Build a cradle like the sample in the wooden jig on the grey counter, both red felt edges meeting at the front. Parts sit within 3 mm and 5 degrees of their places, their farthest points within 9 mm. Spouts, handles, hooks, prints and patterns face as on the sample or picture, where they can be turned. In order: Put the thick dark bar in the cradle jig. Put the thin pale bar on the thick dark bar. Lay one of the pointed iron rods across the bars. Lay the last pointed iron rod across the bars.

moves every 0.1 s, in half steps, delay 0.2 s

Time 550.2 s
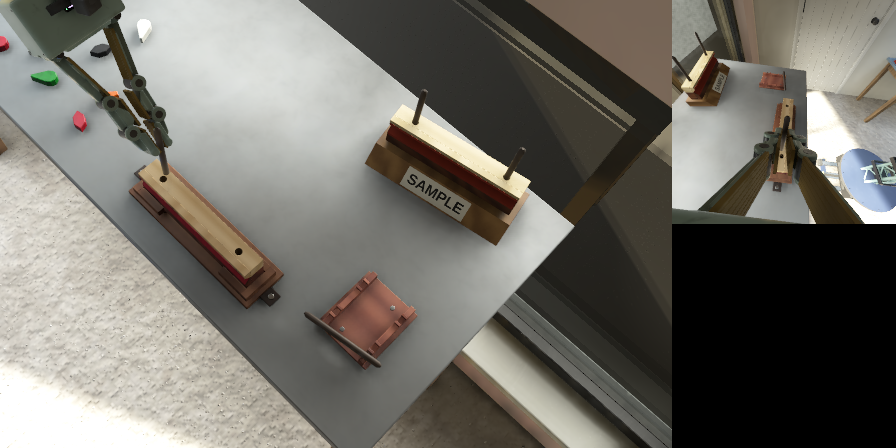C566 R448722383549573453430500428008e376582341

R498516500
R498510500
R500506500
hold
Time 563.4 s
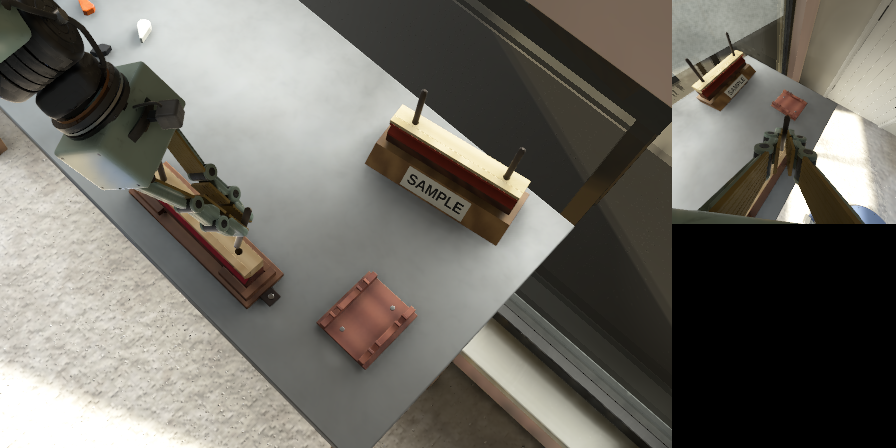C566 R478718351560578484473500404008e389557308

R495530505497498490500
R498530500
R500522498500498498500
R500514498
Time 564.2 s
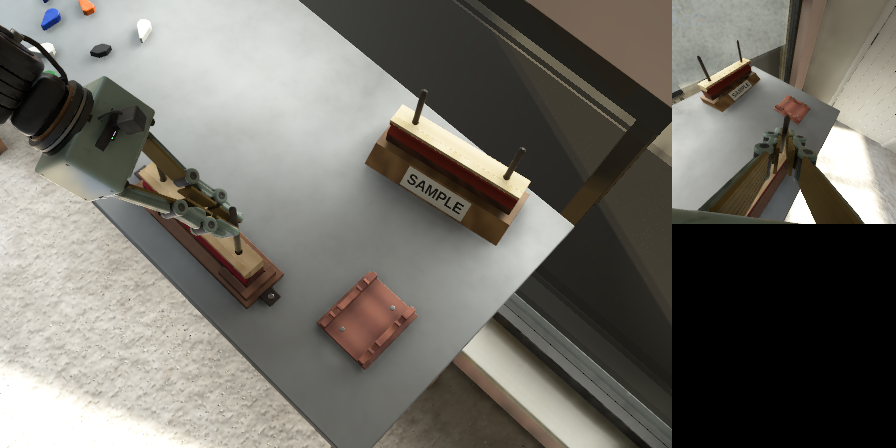C566 R475726352569570483476500403008e389564317

hold
R500502500
R500504500
R500508500
R500512500
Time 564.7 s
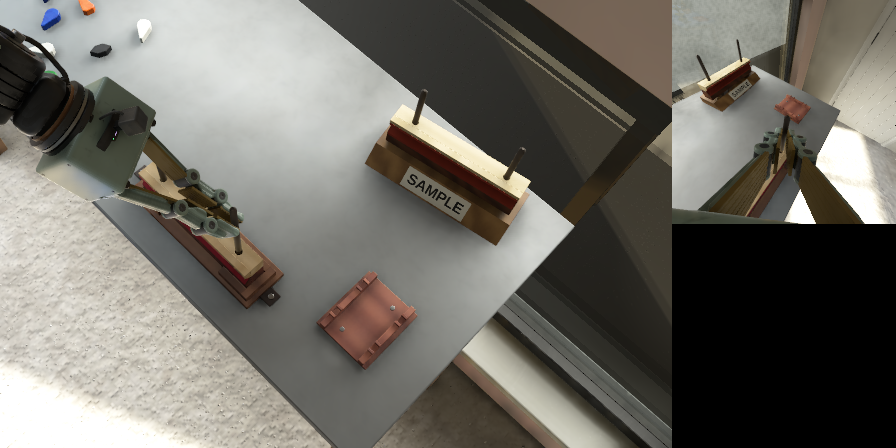C566 R475727352569571483476500403008e389564317

R500518500
R500522500
R500524502
R500524500
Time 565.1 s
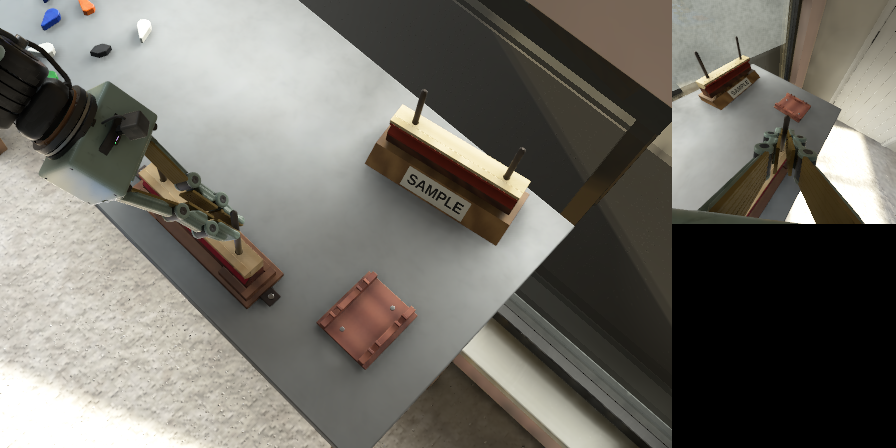C566 R475730352569571483476500403008e390567319

R500522500500500502500
R500518500
R502516500501500504500
R502518500
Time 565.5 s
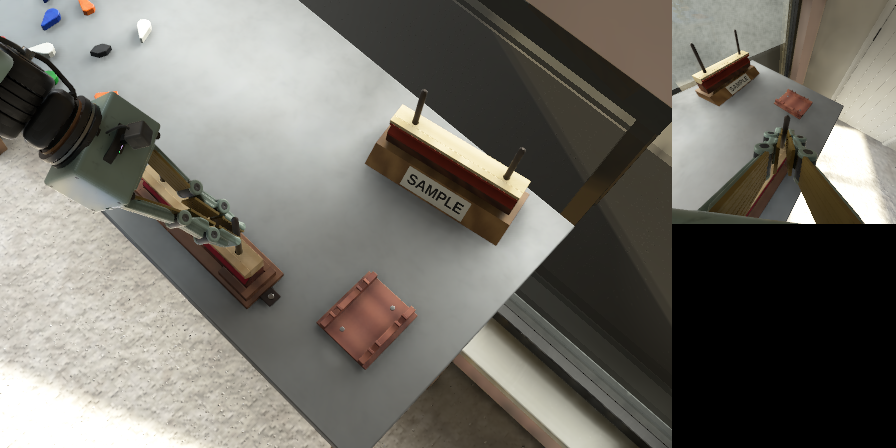C566 R475735353568571483476500403008e392570322

R502520500
R500520500
R500520500
R500520500
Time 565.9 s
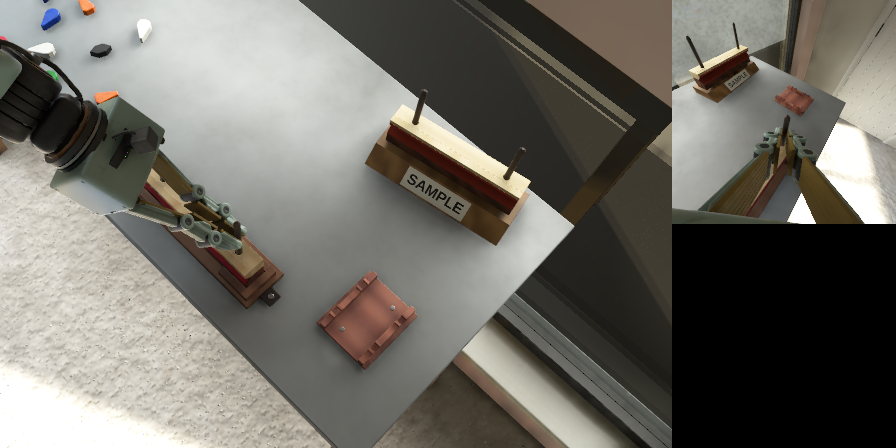C566 R476739353567572483476499403008e394572323

R502518500
R502518500500500502500
R502520500
hold
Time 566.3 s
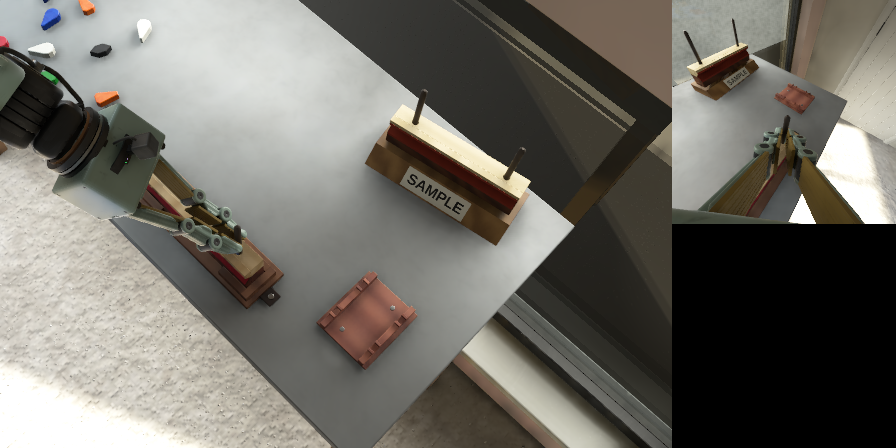C566 R476741353568571483476499403008e394573325

hold
R502514500
R502508500502500502500
R500502500
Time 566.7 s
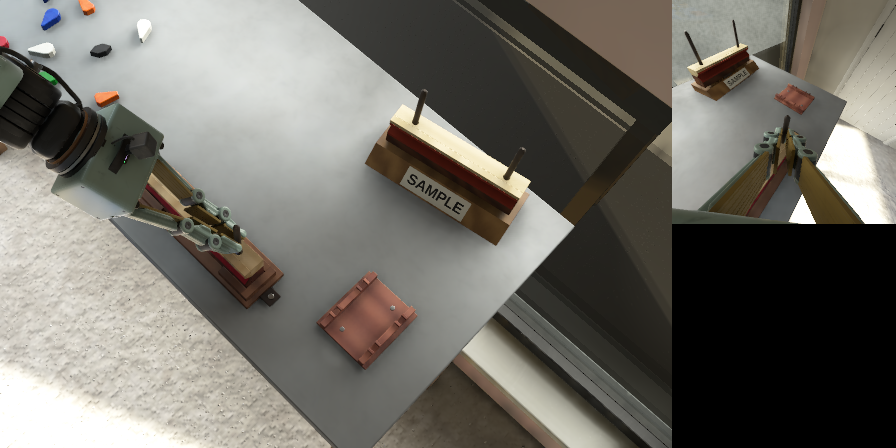C566 R475741353568571482476499403008e394574325

R500496500502500500500
R500494500
hold
hold
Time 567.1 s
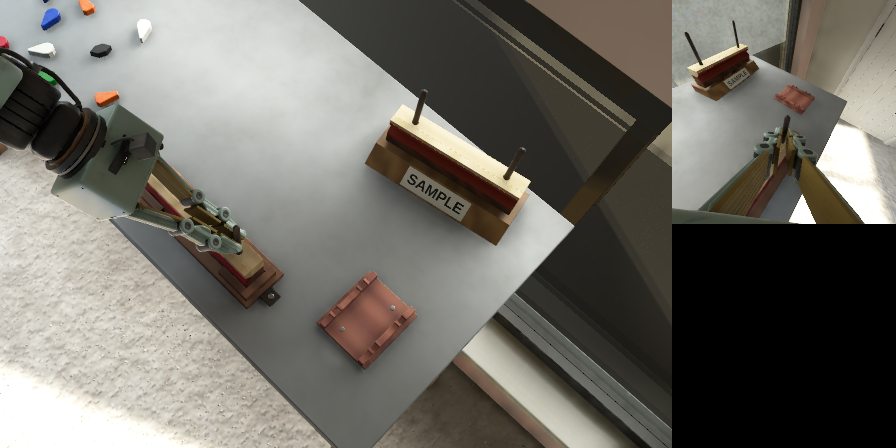C566 R476741352568571483476500403008e394573324

hold
R500500500
R500502500500500500523
hold
hold
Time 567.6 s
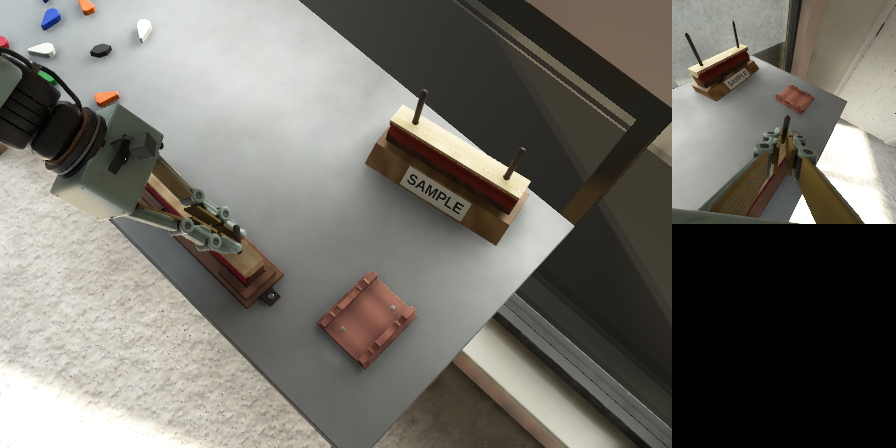C566 R476741352568571483476500403008e394573324

hold
hold
hold
hold
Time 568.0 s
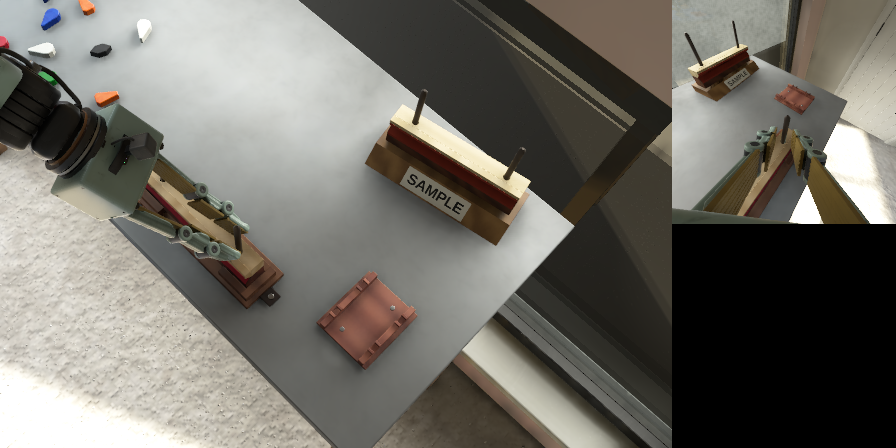C566 R476741352568571483476500403031e394573324

hold
R494498503
R486496504
R475488506
R469480507
R465466509
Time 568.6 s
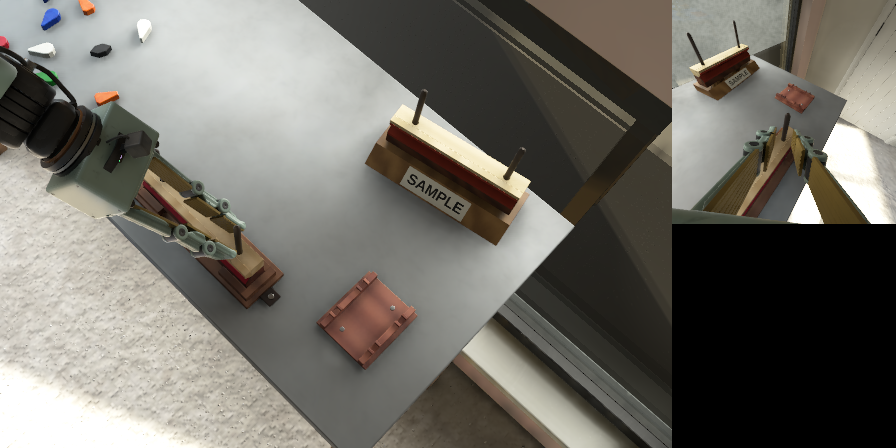C566 R473739353569571483476500403031e391572325

R463454509
R467438509
R473430506
R480434505
